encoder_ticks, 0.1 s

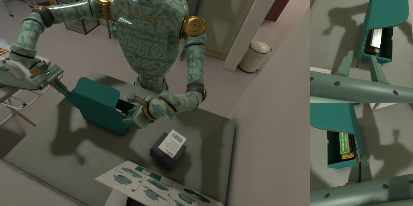R joints 100 47 -89 84 146 -77 -39, 578 -161 965, 2 68 -74, 100 -1 1, 2. L joints 66 23 -21 84 128 -132 -1, 578 142 981, 0 -67 -74, -100 0 0, 37. Torso joints 250. Base. Camera 879 341 1532, -58 -19 -79, -39 92 6
3182,2584,1037,3001,3713,1174,1599,2,2795,2307,1806,2998,3507,544,2033,37,250,0,0,2048

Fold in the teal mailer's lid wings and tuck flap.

3180,2583,1036,3000,3713,1173,1598,0,2773,2284,1817,2999,3473,547,2020,37,250,0,0,2048
